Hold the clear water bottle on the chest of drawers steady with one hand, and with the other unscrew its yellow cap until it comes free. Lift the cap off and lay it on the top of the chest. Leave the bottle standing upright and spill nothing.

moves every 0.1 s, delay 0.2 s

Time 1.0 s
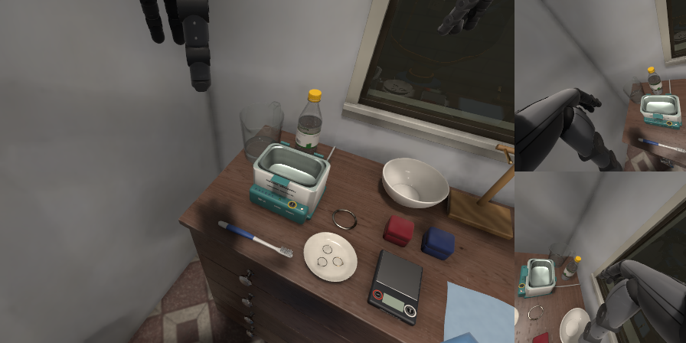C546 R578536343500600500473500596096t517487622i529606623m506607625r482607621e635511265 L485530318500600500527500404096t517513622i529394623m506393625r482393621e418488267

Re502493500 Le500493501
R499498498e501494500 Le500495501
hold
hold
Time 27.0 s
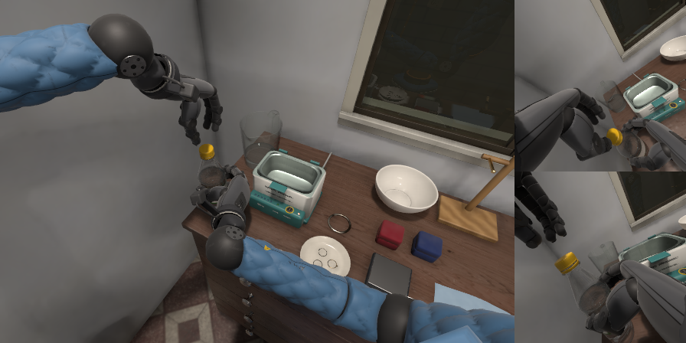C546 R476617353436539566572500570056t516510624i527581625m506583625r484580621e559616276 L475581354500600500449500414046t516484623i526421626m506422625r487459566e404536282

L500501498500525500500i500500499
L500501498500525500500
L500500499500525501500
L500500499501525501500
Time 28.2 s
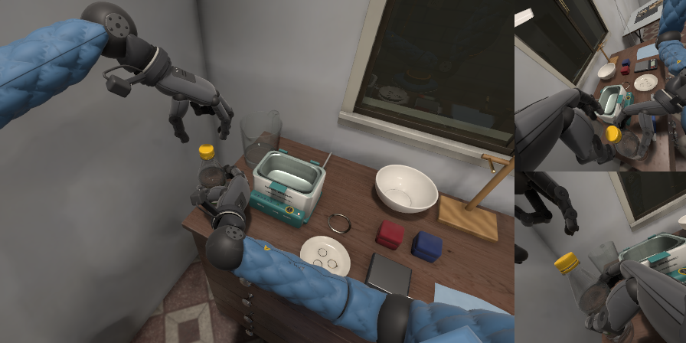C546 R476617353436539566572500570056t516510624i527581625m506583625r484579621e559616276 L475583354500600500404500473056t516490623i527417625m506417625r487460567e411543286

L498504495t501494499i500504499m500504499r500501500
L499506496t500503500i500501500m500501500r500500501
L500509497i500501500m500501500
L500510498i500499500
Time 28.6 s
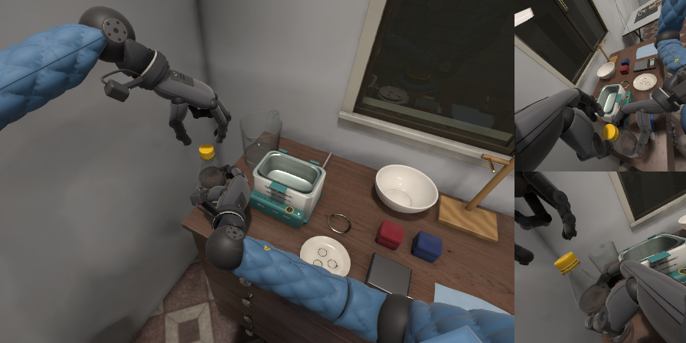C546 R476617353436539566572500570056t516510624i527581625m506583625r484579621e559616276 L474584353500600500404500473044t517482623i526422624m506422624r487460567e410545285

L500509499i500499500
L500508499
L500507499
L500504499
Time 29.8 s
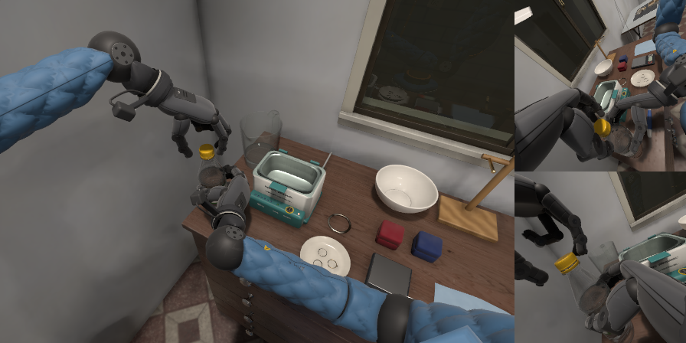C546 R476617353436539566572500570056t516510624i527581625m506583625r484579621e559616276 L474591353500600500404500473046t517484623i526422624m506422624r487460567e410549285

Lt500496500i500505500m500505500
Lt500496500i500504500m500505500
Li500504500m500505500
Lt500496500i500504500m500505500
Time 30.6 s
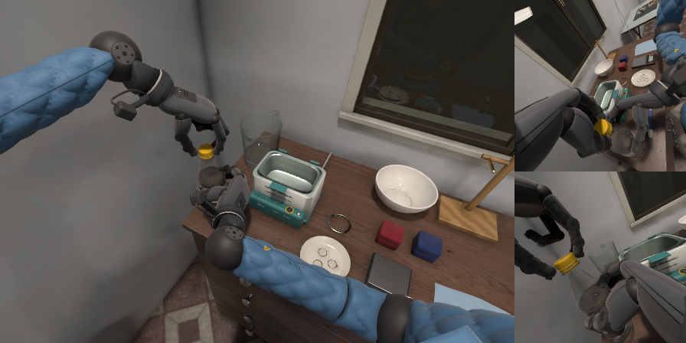C546 R476617353436539566572500570056t516510624i527581625m506583625r484579621e559616276 L474592353500600500404500473029t517475623i526429625m506430625r487460567e410549285

Lt500496500
Lt500501500
Lt501485495i499509498m500509497r500500498
Lt504468486i499518495m500517493r500500497
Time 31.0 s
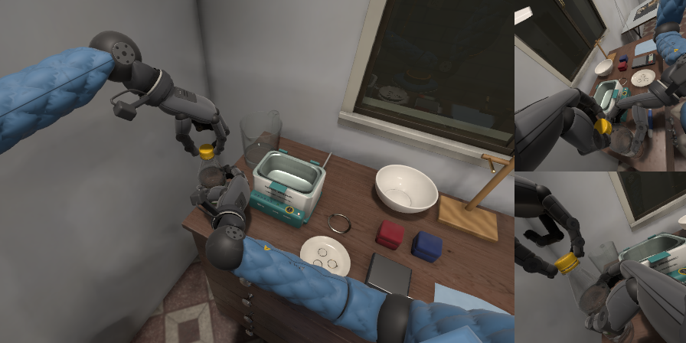C546 R476617353436539566572500570056t516510624i527581625m506583625r484579621e559616276 L474592353500600500404500473027t517472624i526428625m506429625r487460567e410549285

Lt506457477i498524492m500523490
Lt506459478r500500497
Lr500500497
Li498523492r500500497
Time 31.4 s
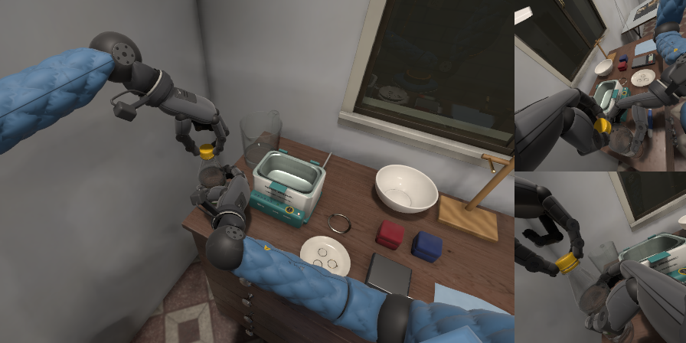C546 R476617353436539566572500570056t516510624i527581625m506583625r485579621e559616276 L474592353500600500404500473022t517469622i526430624m506431624r487460564e410549285

Lr500500497
hold
Lr500500497
hold
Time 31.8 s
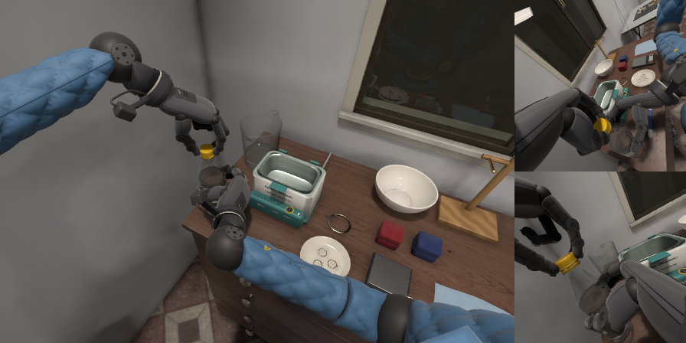C546 R476617353436539566572500570056t516510624i527581625m506583625r485579621e559616276 L474592353500600500404500473021t517469622i526430624m506431624r487460560e410549285

hold
Lr500499499
hold
L500496498
Li498524492r500499499
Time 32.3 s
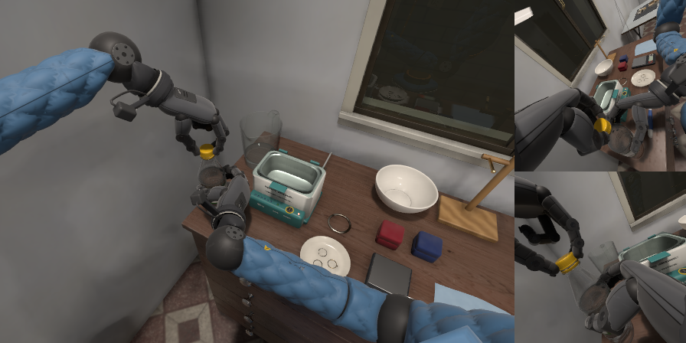C546 R476617353436539566572500570056t516510624i527581625m506583625r485579621e559616276 L474592353500600500404500473021t517469622i526430624m506431624r487459558e410549285

hold
hold
L500497500
L500497501500499500500
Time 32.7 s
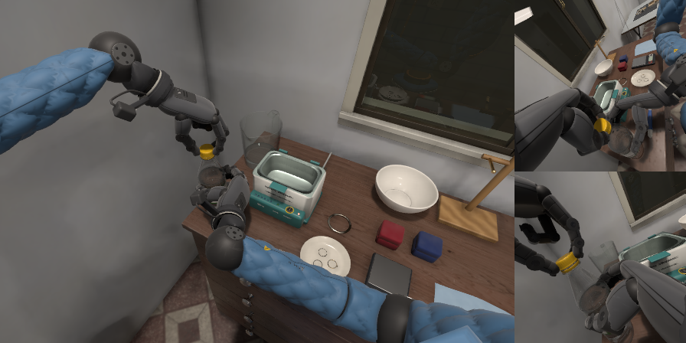C546 R476617353436539566572500570056t516510624i527581625m506583625r485579621e559616276 L474592353500600500404500473022t516469622i526430624m506431624r487458557e410549284

L500497499500492500500
L500497498500484501500
L499496498500481501500e488491495
L500496498500480500500e489490495
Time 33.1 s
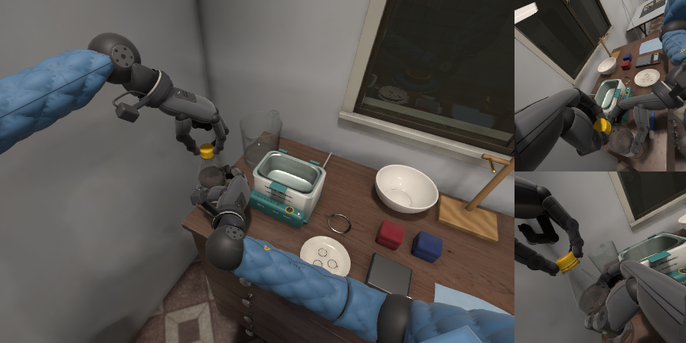C546 R476617353436540566572501570056t517510624i527581625m506583625r485579621e559616276 L474592353500600500409500458022t513469622i526431624m506430624r487458557e408548283

L500497498500480500500t512459478i498522492m500524489r500499500e491491496
L500497498500480500500
L500497498501480500500
L500496498500480501500
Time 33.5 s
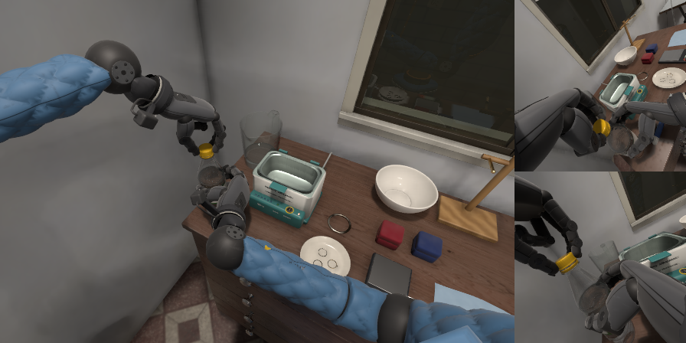C546 R476617353435540565571501570056t516510624i527581625m506583625r485579621e559616276 L474592353501600500423500436021t509469622i525432624m506430624r486457557e403544281

L500496498500479501500t518459478
L501497498500478500500
L500497499500476500500t522459478i498520493
L500496498500473501500
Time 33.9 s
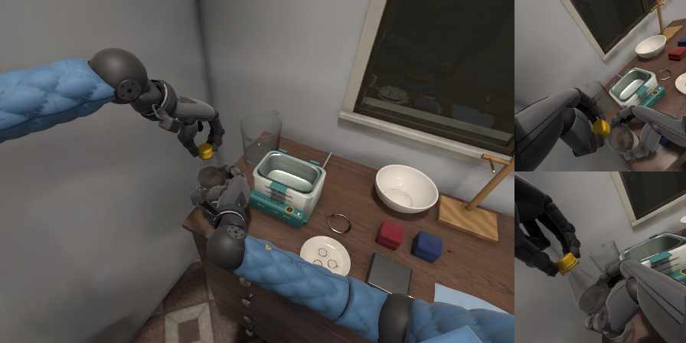C546 R476617353435540565571500571056t515510624i527581625m506583625r484580621e559616276 L474592352501600500445500417020t507469622i525434623m506430624r486457557e402541281

L501496498499468501500t523458477i498518494e514488507
L502496498499463501500
L503497498500461501500
L504498498500461500500t508458477i498523492m500521490
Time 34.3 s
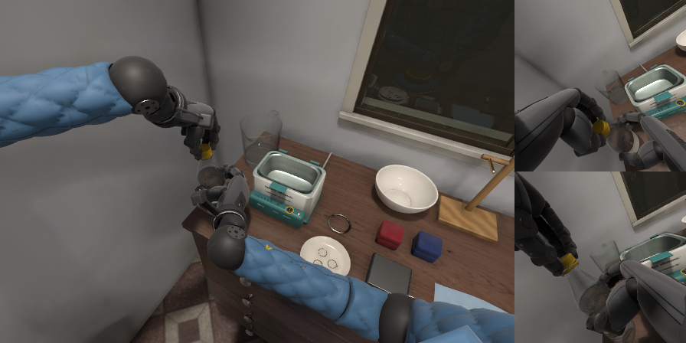C546 R476617353435540565571500571056t515510624i527581625m506583625r484580621e559616276 L474592352500600500487500401021t521469623i526431624m506432624r486457557e406538283

L504497498500462500500t500460478i498525491m500518491
L504497498499463500500e535498512
L504497499499463500500t497461479e538498511
L504497499499463500500e539501509
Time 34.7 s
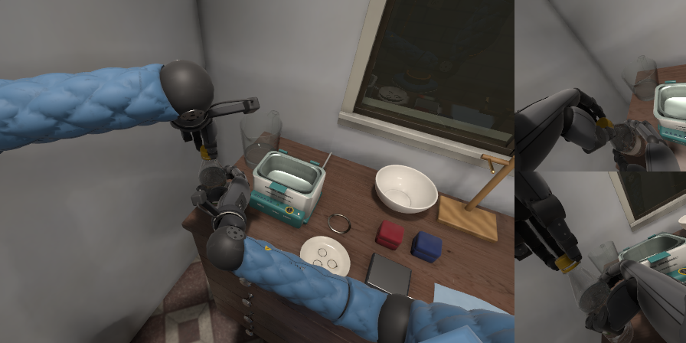C546 R476617353436539566572501570056t517510624i527581625m506583625r485579621e559616276 L475592352500600500544500410019t528468623i526430625m506435623r486457557e419537288

L503497499499463500500t497460479e540504507
L503497498500464500500
L503497498500470500500t498460478
L502498499499477500500
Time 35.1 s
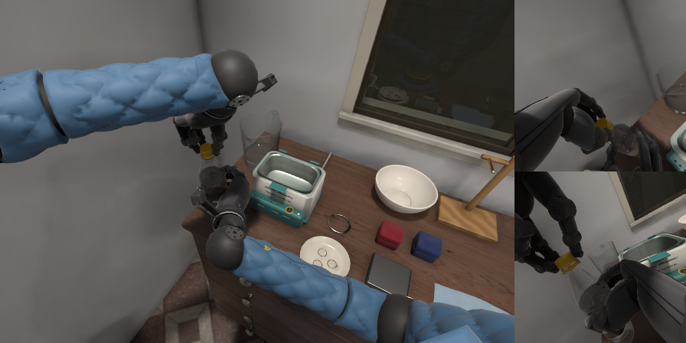C546 R476617353436539566572501570056t517510624i527581625m506583625r485579621e559616276 L476591353500600501585500448020t524469623i526430625m506433624r486457557e435539291

L500498499499487500500
Ri498471493m500484496 L500497498
Lt502460479m500522490
hold
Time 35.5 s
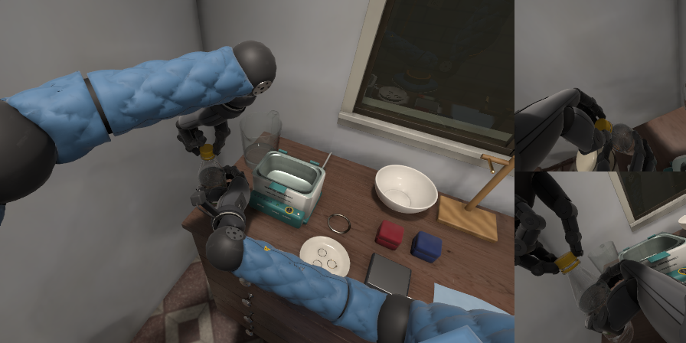C546 R476617353436539566572500570056t516510624i527581625m506583625r485579621e559616276 L476592353500600500595500468021t520468623i526430624m506431624r486457557e442540292

Lt501469486i499518494m500517493
Lt501488497i500506499m500506498
Lt501500500i500499500m500499500
Lt501501500i500498500
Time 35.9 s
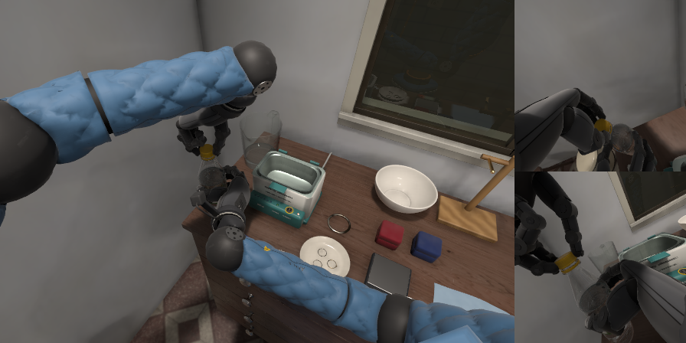C546 R476617353436539566572500570056t516510624i527581625m506583624r485579621e559616276 L476591353500600500595500468022t519469623i526430624m506431624r486457557e442540292

L500498498t501501499i500498500m500498500
Lt501501499i500499500
Lt500506500i500496500m500495500r500501501
Lt498513500i501491500m500490499r500501505
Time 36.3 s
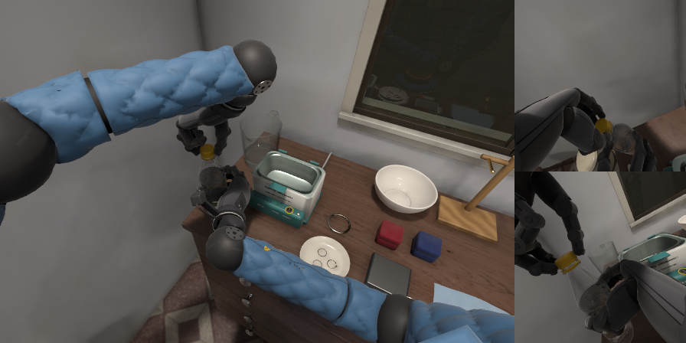C546 R476617353436539566572500570056t516510624i527581625m506583624r485579621e559616276 L476591353500600500595500468028t520472623i526427625m506428625r486457557e442540292

Lt497511501i501491500m500492500r500503507
Lt498506500i500496500m500497500r500502507
L499499498500502500500i500502500m500503500r500501505
L499499498500510500500t499500500i500505500
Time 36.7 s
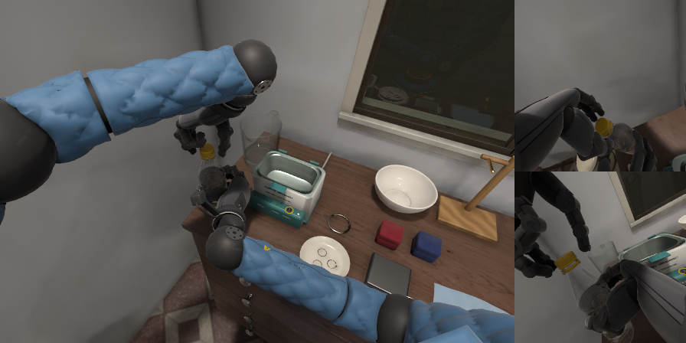C546 R476617353436539566572500570056t516510624i527581625m506583624r485579621e558616276 L476591353500600499595500468047t518483624i527418625m506420625r487460563e442540292

L499498498501520500500
L498498498501533500500i500503500r500500501e464492497
L498499498500543500500
L498499497499546500500
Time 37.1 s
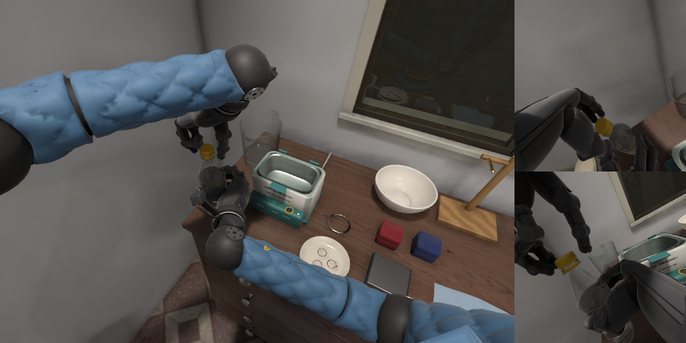C546 R476617353436539566572500570056t516510624i527581625m506583624r485579621e558616276 L476591352500600500574501433043t517483624i526423625m506423624r487460566e432538291

L498498497500546500500e457496489
L498498498500547499500
L498498498499547499500
L498499498500544499500
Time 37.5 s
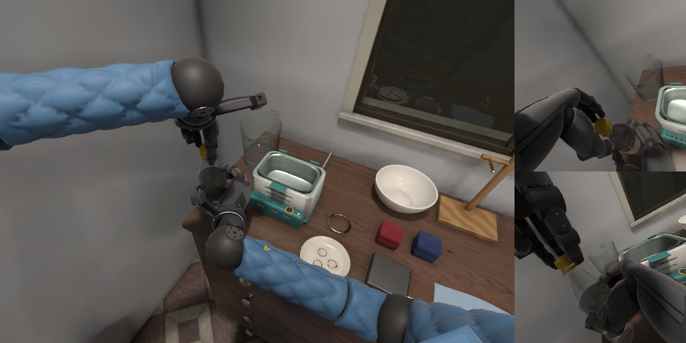C546 R476617353436539566572500570056t516510624i527581625m506583624r485579621e559616276 L476591352499600500521500402043t517483624i526424625m506423624r487460567e413536286

L498499499500542499500e477501489
L498499500500538500500
L499498501500535499500
L499499501500534499500
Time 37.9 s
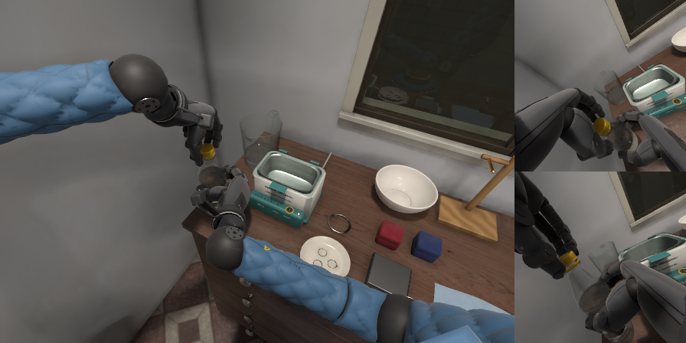C546 R476617353436539566572500570056t516510624i527581625m506583624r485579621e559616276 L475591352499600500457500410043t517483624i526424625m506423624r487460567e403537281

L499499501500533500500
L500498500500533500500
L500498500500533500500
L500499500500529500500
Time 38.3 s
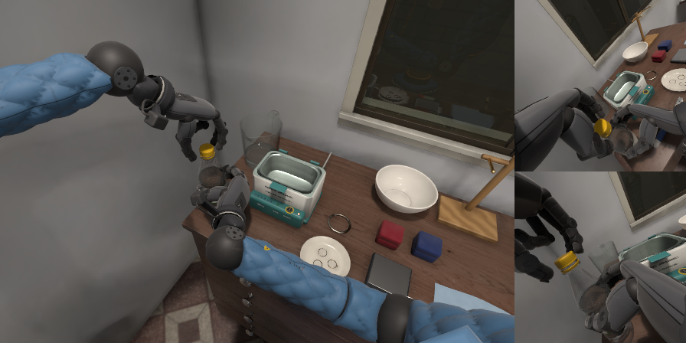C546 R476617353436539566572500570056t516510624i527581625m506583624r485579621e559616276 L474591352500600500418500442043t517483624i526424625m506423624r487460567e404544282

L500499500500523500500
L500499499501513500500
hold
hold
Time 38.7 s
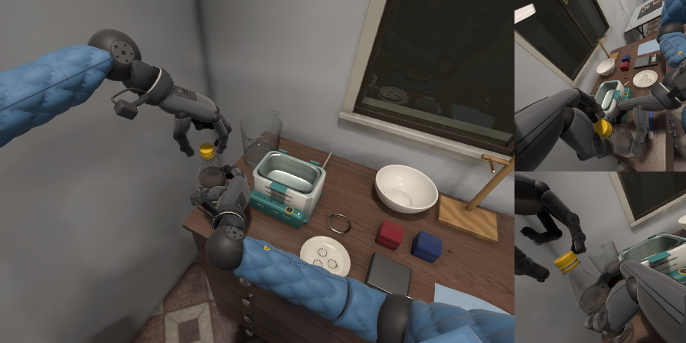C546 R476617353436539566572500570056t516510624i527581625m506583624r485579621e559616276 L474591353500600500404500473043t517483624i526424625m506423624r487460567e410547285

hold
hold
hold
L500499499
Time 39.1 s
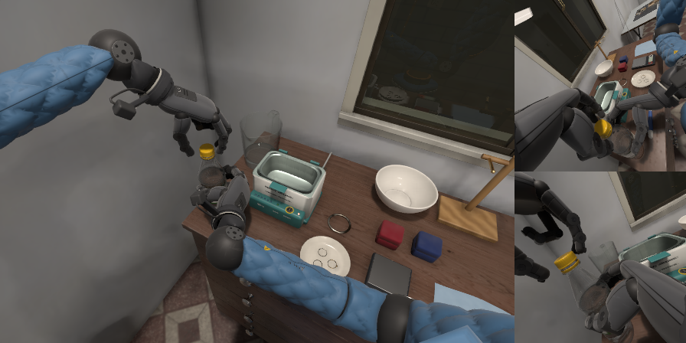C546 R476617353436539566572500570056t516510624i527581625m506583624r485579621e559616276 L474591353500600500404500473043t517483624i526424625m506423624r487460567e410547285

L500500499
Rt505550483
hold
hold
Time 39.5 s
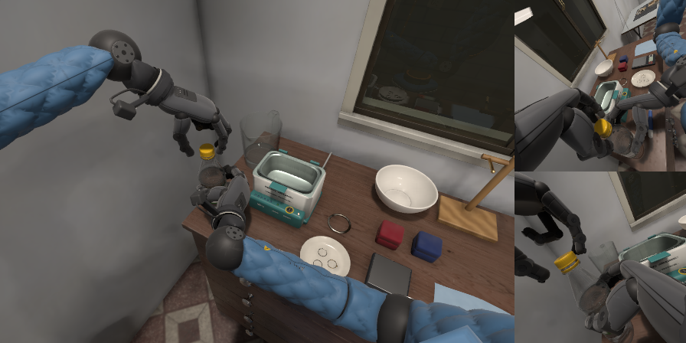C546 R476617353436539566572500570056t516510624i527581625m506583624r485579621e559616276 L474591353500600500404500473043t517483624i526424625m506423624r487460567e410547285

Lt500497500i500504500m500503500
Lt500491500i499509500m500509500
Lt500488500i499511500m500512500
Lt500495499i500502499m500502499
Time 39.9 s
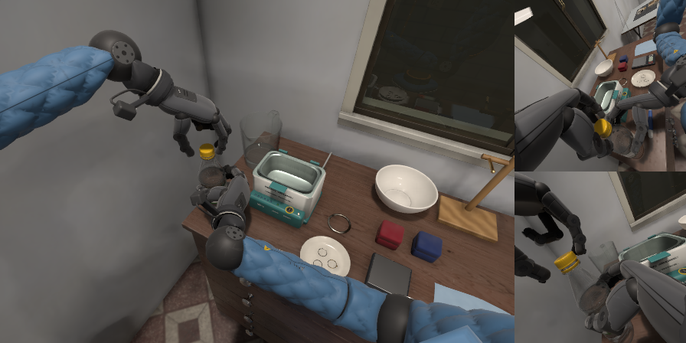C546 R476617353436539566572500570056t516510624i527581625m506583624r485579621e559616276 L474591353500600500404500473033t517478624i526429625m506429625r487460567e410547285

Lt501493498i500503499m500501499r500500497
Lt501488496i500505498m500504497
L500498499500498500500t501487496i499507498r500500497
L500498498500491500500t501487497i499510498m500508498r500500497
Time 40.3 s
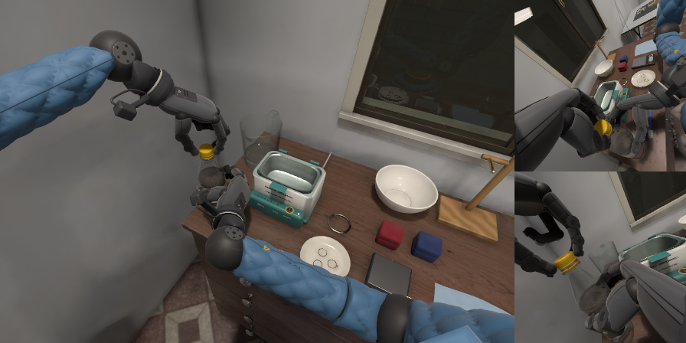C546 R476617353436539566572500570056t516510624i527581625m506583624r485579621e559616276 L474591353500600500404500473025t517472622i526431624m506431624r487460564e410548285

L500497498500482500500m500508498r500500497
L501497498500473500500t502487497r500500497
L501498498500468500500r500500497
L501497498500466500500
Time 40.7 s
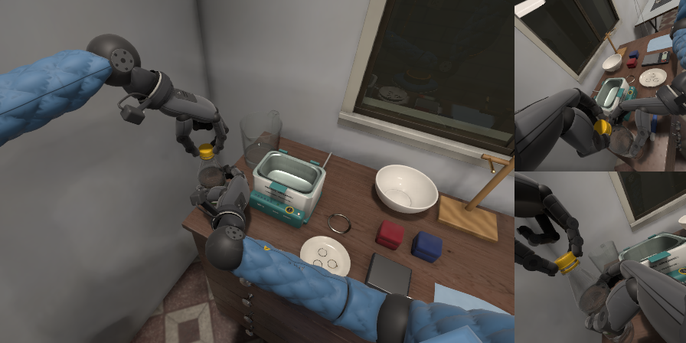C546 R476617353436539566572500570056t516510624i527581625m506583624r485579621e559616276 L474591353500600500414500449024t516472623i525432624m506431624r487460561e405546282

L501498498500465500500r500499497
L501498498500465500500
L501498498500464500500
L502498499500462500500r500499499
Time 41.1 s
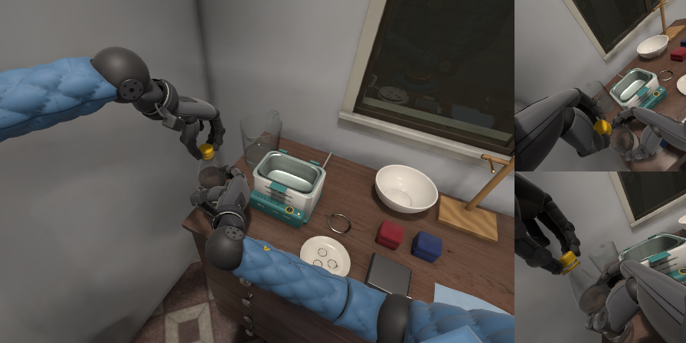C546 R476617353436539566572500570056t516510624i527581625m506583624r485579621e559616276 L475591352500600500451500413024t516472623i525432624m506431624r487459558e403540281

L502498499500461501500
L502498499500459501500
L502498499500458500500
L502498499500459500500e535497512
